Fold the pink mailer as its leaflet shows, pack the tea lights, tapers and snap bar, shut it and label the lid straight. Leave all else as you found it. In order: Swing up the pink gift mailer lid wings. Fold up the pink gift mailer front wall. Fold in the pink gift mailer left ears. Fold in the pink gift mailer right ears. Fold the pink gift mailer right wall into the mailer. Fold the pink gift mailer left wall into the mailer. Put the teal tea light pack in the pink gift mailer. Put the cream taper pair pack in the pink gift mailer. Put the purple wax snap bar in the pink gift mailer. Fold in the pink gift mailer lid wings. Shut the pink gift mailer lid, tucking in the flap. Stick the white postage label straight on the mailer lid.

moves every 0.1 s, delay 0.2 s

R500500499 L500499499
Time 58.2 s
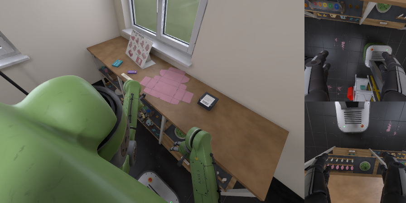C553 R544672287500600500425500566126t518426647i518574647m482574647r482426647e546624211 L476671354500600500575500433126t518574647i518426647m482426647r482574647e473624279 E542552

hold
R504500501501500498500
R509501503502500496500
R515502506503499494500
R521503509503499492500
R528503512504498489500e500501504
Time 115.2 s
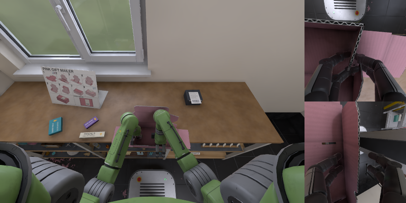C555 R513693293500590456500456410064t519460646i518540646m482540646r482459647e547633251 L472698317500600506400500500000t517497642i518484645m482504638r482519646e451638240 E500554

R501499506 L501501506 B493501500
R501500508 L501501508 B491501500
R502500509 L502501509 B490502500
R503500511 L502501510 B488502500
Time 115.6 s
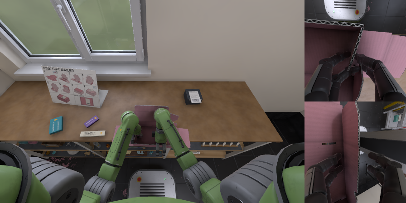C555 R514693295500590456500456410064t519460646i518540646m482540646r482459647e546633252 L473698319500600506400500500000t517497642i518484645m482505638r482519646e452638242 E500554

R502499512 L502501511 B488502500
R502499513 L502501512 B487502500
R502499514 L503501513 B486503500
R503500514 L503501515 B484503500
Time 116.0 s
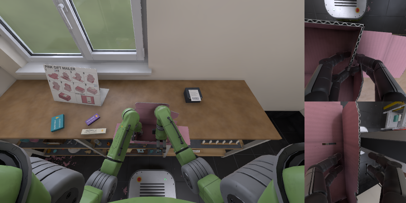C555 R515693299500590456500456410064t519460646i518540646m482540646r482459647e545632256 L474698324500600506400500500000t517497642i518484645m482505638r482519646e453638246 E500554

R503500514 L503501515 B484503500
R503499515 L502501515 B483503500
R503499517 L503501516 B483503500
R503500516 L503501516 B483503500
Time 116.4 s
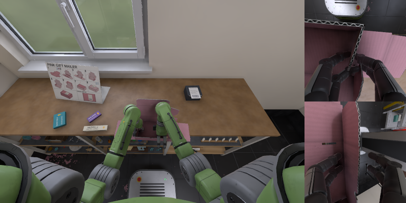C555 R516694306500590456500456410064t519460646i518540646m482540646r482459647e543632261 L475698330500600506400500500000t517497642i518484645m482505638r482519646e455638252 E500554

R503499516 L503501516 B483503500
R503500516 L503501516 B483503500
R503499517 L503501516 B483503500
R503499516 L503501516 B483503500
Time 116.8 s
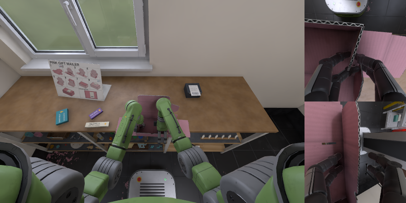C555 R517693313499590456500456410064t519460646i518540646m482540646r482459647e542631268 L476698337500600506400500500000t517497642i518484645m482505638r482519646e456637259 E500554

R503499515 L502501515 B483503500
R503500514 L502501514 B484502500
R503500514 L502501513 B485502500
R503499513 L503501512 B486502500
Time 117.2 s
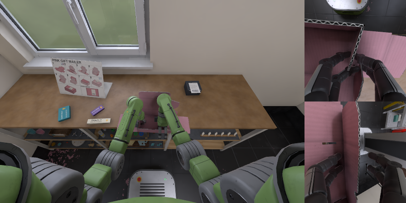C555 R518693320500590456500456410064t519460646i518540646m482540646r482459647e541630274 L477698344500600506400500500000t517497642i518484645m482505638r482519646e458636266 E500554

R503499512 L503501512 B487503500
R502499511 L502501510 B488502500
R501499510 L501501509 B490502500
R501499508 L501501508 B491501500
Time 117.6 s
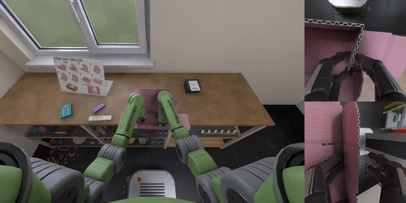C555 R519693325499590456500456410064t519460646i518540646m482540646r482459647e540629279 L478698350500600506400500500000t517497642i518484645m482505638r482519646e459634271 E500554

R502500507 L502501507 B492502500
R502500505 L502501505 B493501500
R501499504 L501501503 B495501500
R500499502 L500501502 B497500500
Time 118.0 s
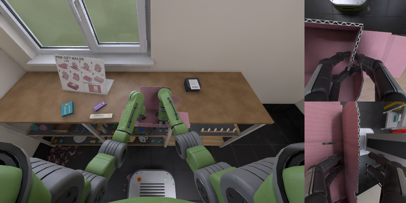C555 R520694329500590456500456410064t519460646i518540646m482540646r482459647e540629283 L479698354500600506400500500000t517497642i518484645m482505638r482519646e460633275 E500554

hold
R500499501
hold
hold
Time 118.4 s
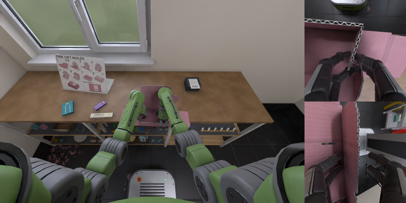C555 R520693331500590456500456410064t519460646i518540646m482540646r482459647e540628284 L479698355500600506400500500000t517497642i518484645m482505638r482519646e461632277 E500554

hold
L500503499
L500506499
L500509499
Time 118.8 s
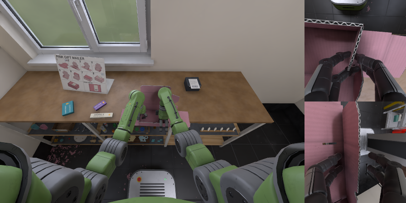C555 R520693331500590456500456410064t519460646i518540646m482540646r482459647e540628284 L479698355500600506400500500000t517497642i518484645m482505638r482519646e461632276 E500554

L500510499
L500509498
Lm500497501
Lm500496501
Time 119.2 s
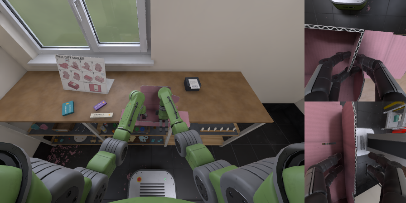C555 R520693331500590456500456410064t519460646i518540646m482540646r482459647e540628285 L479699356500600506400500500000t517497642i518484644m482505637r482520646e460633278 E500554

Lm500495501
hold
Lm500501499
L499508498m500506498
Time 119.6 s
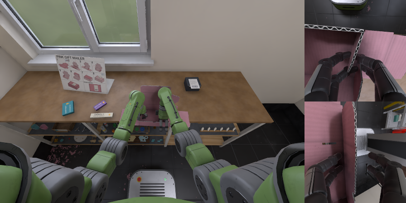C555 R520693331500590456500456410064t519460646i518540646m482540646r482459647e540628285 L479699356500600506400500500000t517497642i518484644m482500638r482517646e461632278 E500554

hold
L499509498499500501500
L499509499496500501500m500506498
L499509499494500501500m500508497
L500510499493500501500m500510495
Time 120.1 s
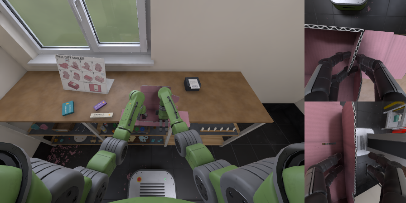C555 R520693331500590456500456410064t519460646i518540646m482540646r482459647e540628285 L479699356500600505400500500000t517497642i518484644m482501639r482517645e461632279 E500554

L500510499495500500500m500510495
Lm500510494
Lm500510494
L499509498498499500500
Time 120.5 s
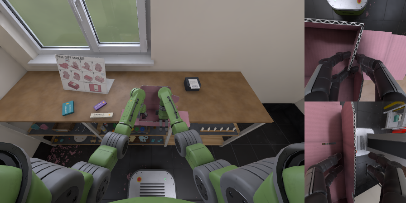C555 R520693332500590456500456410064t519460646i518540646m482540646r482459647e540628285 L479699357499600498400499500000t517497642i518484644m482503638r482517644e462630284 E500554

hold
hold
hold
L500504498
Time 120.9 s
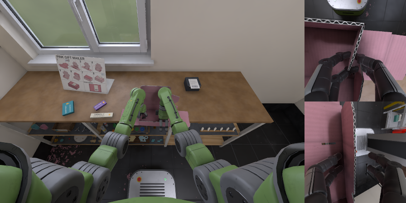C555 R520693331500590456500456410064t519460646i518540646m482540646r482459647e540628285 L479699357499600498400499500000t517497642i518484644m482503638r482517644e462630284 E500554

L502500498
L506501498
L508504498m500501499
L507505497499500499500r500492499
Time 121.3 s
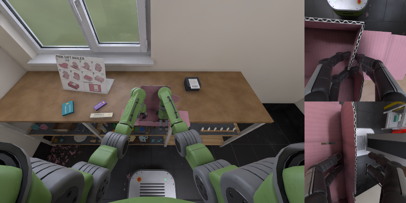C555 R520693331500590456500456410064t519460646i518540646m482540646r482459647e540628284 L480699356499600497400499500000t517497642i518484645m482504638r482518645e462629283 E500554

hold
hold
Lm500504497r500494499
Lm500506497
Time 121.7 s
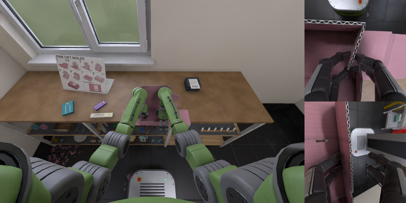C555 R520693331500590456500456410064t519460646i518540646m482540646r482459647e540628284 L482699356499600497400499500000t517497642i518483645m482502638r482518645e463629283 E500554

L501508497
L501510497
L501510497
Lm500502500
Lm500503499
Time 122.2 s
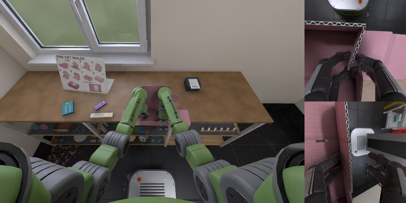C555 R520693331500590456500456410064t519459646i518540646m482540646r482459647e540628285 L482699356499600498400499500000t517497642i518483645m482503638r482518644e463629284 E500554

Lm500504499
Rr500501500 Lm500505498
L501510497496500499500m500506497
Rt500500501 L501511498493500499500m500507496
Rr500502500 L501511498492500499500
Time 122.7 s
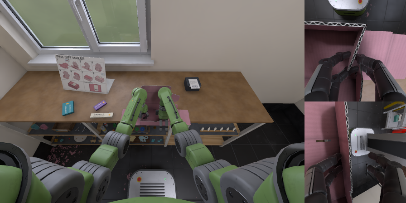C555 R520693331500590456500456410064t519459646i518540646m482540646r482459647e540628285 L482699357499600498400499500000t517497642i518484645m482503638r482518644e463629284 E500554

L501511498492500499500
Rt499501500 Lm500501500
L501511497496500499500m500501499
Lm500502499
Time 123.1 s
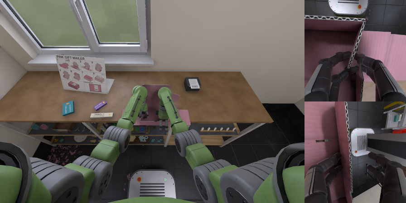C555 R520693332500590456500456410065t519459647i518540646m482540646r482459647e540628285 L482699357498600490400498500000t517497642i518484645m482504638r482518643e464627289 E500554

Lm500504498
R502497501502500500500i500497500m500497500r500501500 Lm500506497
R509482503513501500500i500492500m500492500 Lm500508497
R517466505524501500500t501505499i500494500m500494500r500507500e513506456 Le500501503
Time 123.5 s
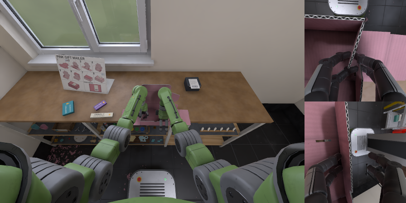C555 R520693332500590456500456410064t518459647i518540646m482540646r482459647e540628285 L481699357498599490400498499000t517497642i518484645m482502638r482517643e464626290 E500554

R523460505526501500500t501509499i500490499m500490499r500512499e515503454 Le500502503
R527465507521500501500t500502500i500498500m500499500r500501500 Lm500502499
R537481512514500503500t500504500i500496500m500497500r500503500 Lm500502498
R548497515509500504500t500505500r500504500 Lm500504497
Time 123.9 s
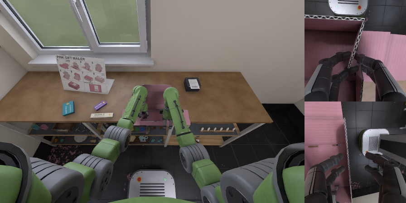C555 R527681334499599486499486401049t519466646i518531646m482531646r482467646e544631272 L481700357498600490400498500000t517497642i518484645m482503638r482517643e464627290 E500554

R553508511506500505500t500505500r500505500 Lm500506496
R551514504505500506500t500505499i500492499m500493499r500507499 Lm500507496
R536529499503500506500t500514496i500478494m500478494r500521494 Lm500509495
R519542501501500505500t500504499i500495499m500495499r500505499
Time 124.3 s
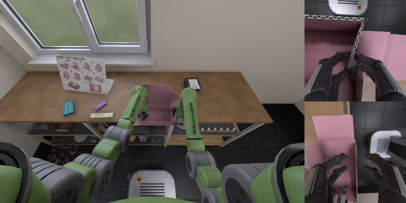C555 R546680339492600499499499400042t518470646i518529646m482530646r482470646e550635265 L481700357498599490400498499000t517497642i518484645m482502638r482517643e464627290 E500554

R505535514t500496502i500508502m500507502r500494502
R498518529
R489505535t500496501
R482502532
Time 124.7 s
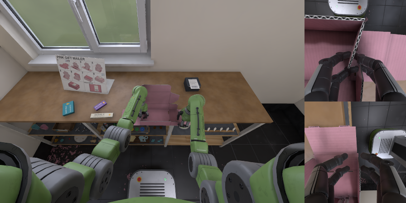C555 R553693342486599500499500400034t518473646i518523646m482524646r482475646e553639265 L481700357498600490400498500000t517497642i518484645m482503637r482517643e464627290 E500554

R473501524501501501500
R467501516501501502500i500501500m500499500
R463502507501500503500
R462503501500500505500
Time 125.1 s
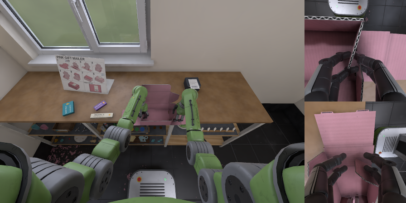C555 R545694353485599500499500400041t518471646i518528647m482530647r482471647e552636276 L481700357498599490400498499000t517497642i518484645m482503637r482517643e464627290 E500554

R461503499500500506500m500499500
R464503499500500506500
R478502499500501504500
R492501500
